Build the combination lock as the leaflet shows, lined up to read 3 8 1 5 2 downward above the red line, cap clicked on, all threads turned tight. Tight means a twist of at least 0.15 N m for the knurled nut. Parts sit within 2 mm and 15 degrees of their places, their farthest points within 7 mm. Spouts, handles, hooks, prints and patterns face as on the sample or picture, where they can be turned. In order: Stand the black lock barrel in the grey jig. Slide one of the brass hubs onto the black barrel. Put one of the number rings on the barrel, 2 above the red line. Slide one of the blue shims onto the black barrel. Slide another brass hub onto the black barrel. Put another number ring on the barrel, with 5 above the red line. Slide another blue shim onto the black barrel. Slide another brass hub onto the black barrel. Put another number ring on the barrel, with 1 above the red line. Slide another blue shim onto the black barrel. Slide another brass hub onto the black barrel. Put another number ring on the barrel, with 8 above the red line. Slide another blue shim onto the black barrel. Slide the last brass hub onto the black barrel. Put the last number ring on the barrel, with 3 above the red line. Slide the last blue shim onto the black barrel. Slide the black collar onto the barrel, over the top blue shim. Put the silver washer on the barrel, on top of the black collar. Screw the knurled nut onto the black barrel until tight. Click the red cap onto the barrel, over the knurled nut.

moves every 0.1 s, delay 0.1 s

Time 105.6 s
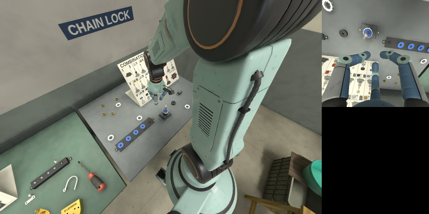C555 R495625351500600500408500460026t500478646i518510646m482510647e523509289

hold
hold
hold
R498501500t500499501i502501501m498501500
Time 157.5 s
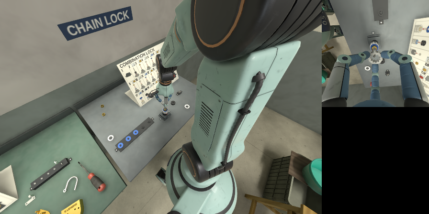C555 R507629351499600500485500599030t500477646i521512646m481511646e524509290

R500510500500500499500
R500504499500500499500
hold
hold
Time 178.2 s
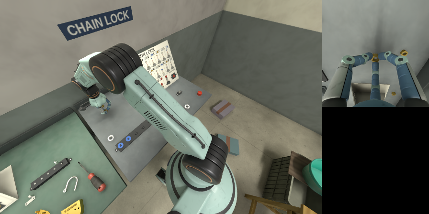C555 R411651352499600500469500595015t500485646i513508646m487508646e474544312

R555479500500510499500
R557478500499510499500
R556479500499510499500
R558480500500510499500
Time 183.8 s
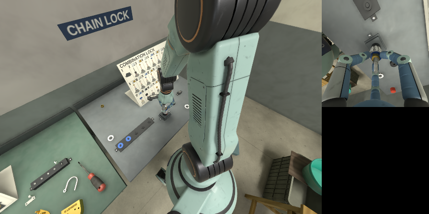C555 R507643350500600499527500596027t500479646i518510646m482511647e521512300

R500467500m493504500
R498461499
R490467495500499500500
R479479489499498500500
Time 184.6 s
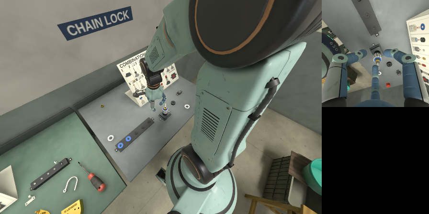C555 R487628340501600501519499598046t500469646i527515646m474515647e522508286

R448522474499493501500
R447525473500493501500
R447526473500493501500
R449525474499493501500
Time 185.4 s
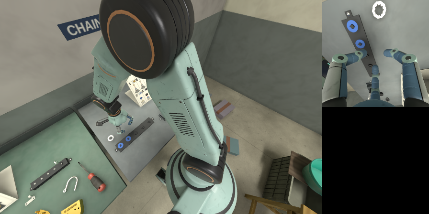C555 R442649318501600501498499600046t500469646i527515646m474515647e492521295

R455523478499494501500
R463519482499495501500
R473514487500496501500
R484509492500497501500
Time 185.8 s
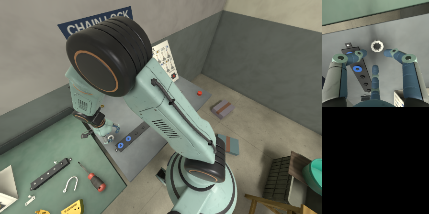C555 R426656310501600500490500599046t500469646i527515646m474515647e479529294

R492505496
hold
hold
hold
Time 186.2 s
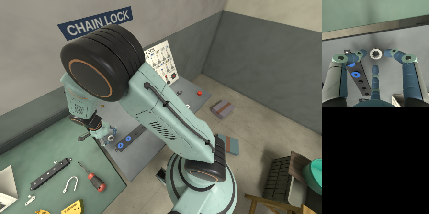C555 R423658309500600500488500599046t500469646i527515646m474515647e478531294

R500500500
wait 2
R500502501500494500500
R500505501500488500500
R500509502500486500500
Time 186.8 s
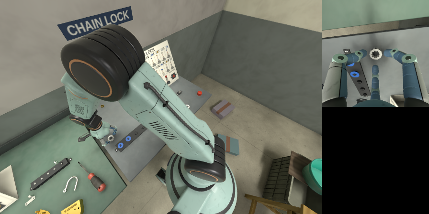C555 R423659309500600500480500598046t500469646i527515646m474515647e477531294

R500512502500487500500
R500511501500492500500
R500508500
R500504500
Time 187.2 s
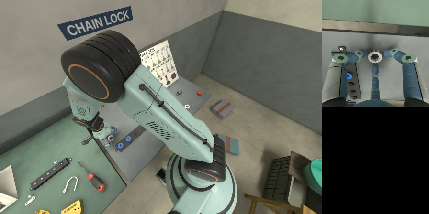C555 R423663309500600500468500595046t500469646i527515646m474515647e475533295

hold
hold
Rt500505500i496498500m505497500
hold
hold
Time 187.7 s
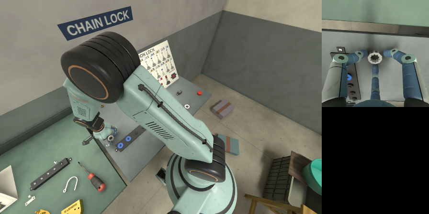C555 R423663309500600500468500595039t500473646i525514646m476513647e475534295

Rt500505500i496498500m505497500
Ri496498500m505497500
Rt500505500i496498500
Rt500502499i497498499m504498498
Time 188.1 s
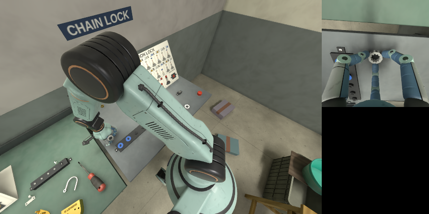C555 R423663309500600500468500595032t500476647i522513647m480512647e475534295

R500501500t500508496i490494495m511494494
Rt500513494i483490491m518490490
Rt500515493i481489490m519489489
Rt500514494m518489490
Ri482491491
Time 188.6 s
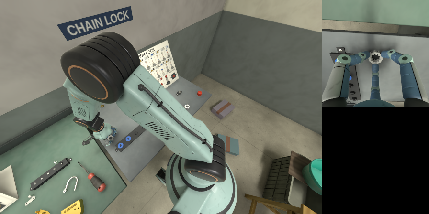C555 R423664309500600500468500595030t500477646i521511646m481511646e475534295

hold
hold
R501491500
R503481502
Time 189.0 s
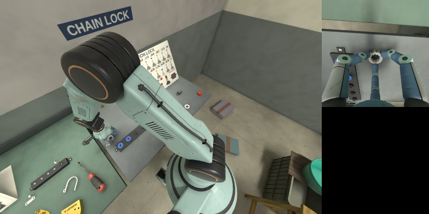C555 R423664309500600500468500595029t500477646i521511646m481510646e475534295

R514474507500504501500
R527473513500508500500
R539475520500511500500
R547477524500513500500
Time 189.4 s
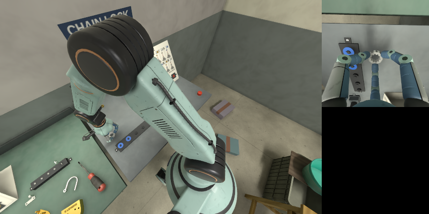C555 R432652313499600500476499597029t500477646i521511646m481510646e488524295

R550479525500514499500
R551480526500514499500
R551481526500514499500
R551481525500514499500i482491491m519491490
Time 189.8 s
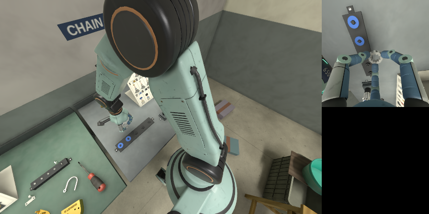C555 R451644323499600500494500600029t500477646i521511646m481510646e500517295

R552481526500514499500
R551482526500514499500
R551482526500514499500
R551482526500514499500m514490493
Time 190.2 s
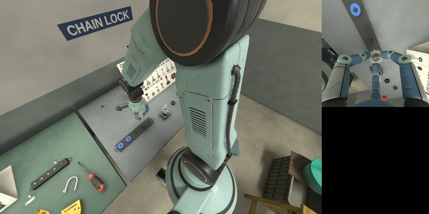C555 R477635335499600500518500598026t500479645i520511646m484511645e518510290

R551483526500514499500
R549485525500513498500
R543490522500512498500
R536495519501510499500
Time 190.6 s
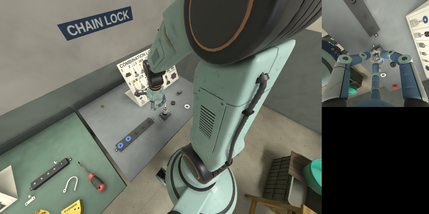C555 R498628346499600499538501593026t500479645i520511646m484511645e524508287

R523503513501506499500
R512508507500503499500
R505507503
hold
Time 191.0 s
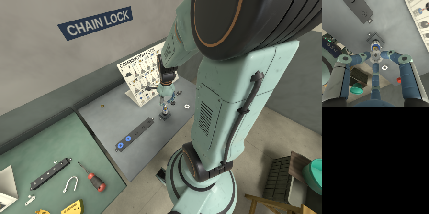C555 R507630351499600500545501589026t500479645i520511646m484511645e524509290

hold
hold
hold
Ri482492491m513489493
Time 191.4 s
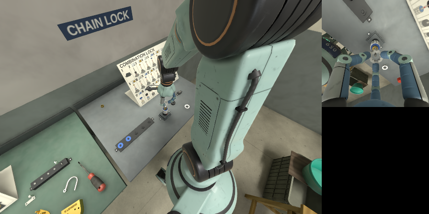C555 R507630351500600500545500589026t500479645i520511646m484511645e524509290

hold
hold
R500493501
R499487504i484491491m515490492
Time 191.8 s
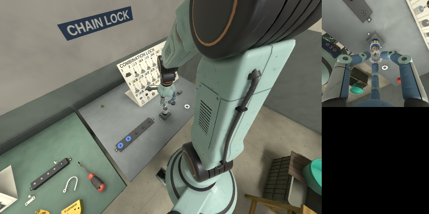C555 R507629351500600500545500589026t500479645i519512645m482509646e524509290

R498494513500501500500
R497507522500502500500
R496523533
R497535539
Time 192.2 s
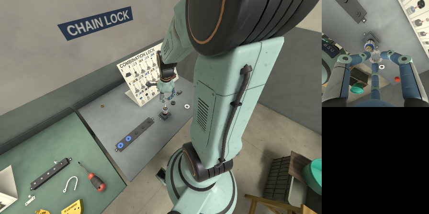C555 R506629358500600500547500588026t500479645i519512645m482509646e523510293

R499543540
R500545537501499500500
R500544528501498500500i484490491m516491492
R500539518
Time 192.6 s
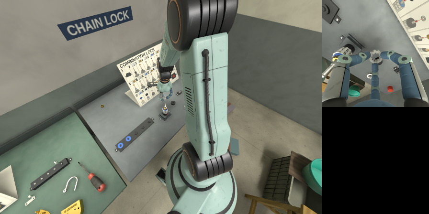C555 R506650376500600499546501589026t500479645i519511645m482509646e517523320

R500529509
R501519503
R500510500
hold
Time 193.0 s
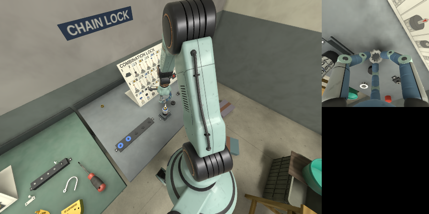C555 R506659378500600500545500589026t500479645i519511646m483510645e516528327

R500500500
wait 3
R500501500
R500503500
R500505500
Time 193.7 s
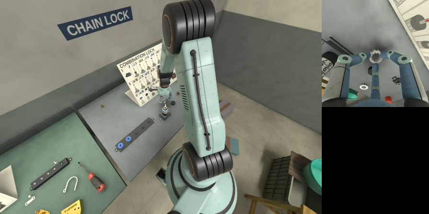C555 R506659378500600500545500589026t500479645i519511646m483510645e516529327

R500506500
R500506500
R500505500
R500505500
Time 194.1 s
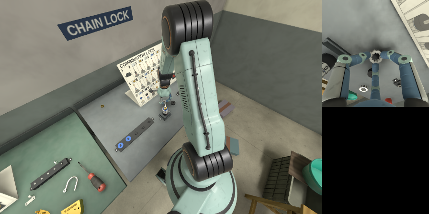C555 R506662378500600500545500589026t500479645i519511646m483510645e515530328

R500500500
hold
hold
Ri483490491m514490493
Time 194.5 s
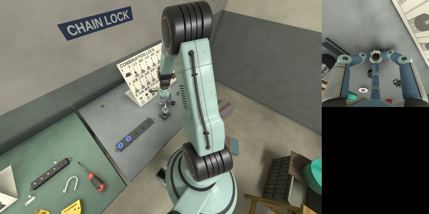C555 R506662378500600500545500589026t500479645i519511646m483510645e515530329

hold
hold
Rt500511495i485490491m513491493
Rt500505498i493496496m506496497
Rt500499500i501500500m499500500
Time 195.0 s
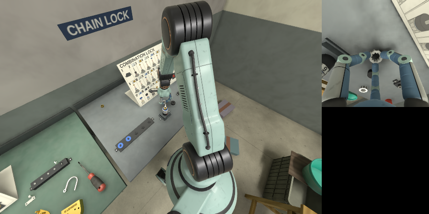C555 R506662378500600500545500589026t500478645i519511646m483510646e515530329

Rt500498500i502502500m498501500
Rt500496500i504503500m496502500
Rt500487500i512507500m487508500
Rt500487501i511506501
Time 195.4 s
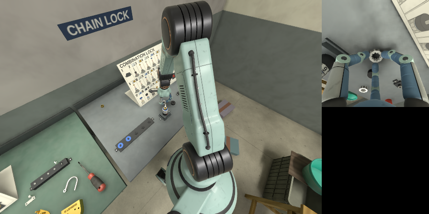C555 R506662378500600500545500589037t500473646i524514646m478513646e515530329

Rt500491501
hold
hold
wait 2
R500492500t500505500i496498500m503498500
